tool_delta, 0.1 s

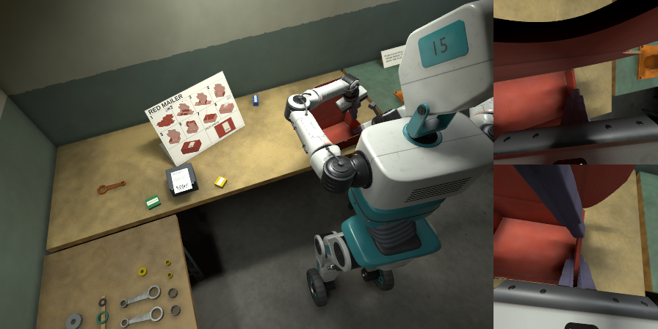R 470 1072 977, -23 82 52, 92 0 40, 8. L 448 1005 1012, 32 93 19, 85 -37 37, 0. Base. Camera 1895, -6 80 60, 100 7 0

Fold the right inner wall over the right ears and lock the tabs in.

R501498498501500499501 L499488520503500500500 B500500500
